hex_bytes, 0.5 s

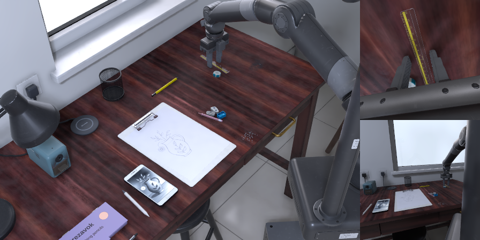R 92 1195 1569, 0 100 0, 76 0 65, 38. Camera 1207, -3 69 72, 100 4 0

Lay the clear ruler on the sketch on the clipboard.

800800800800800800E02
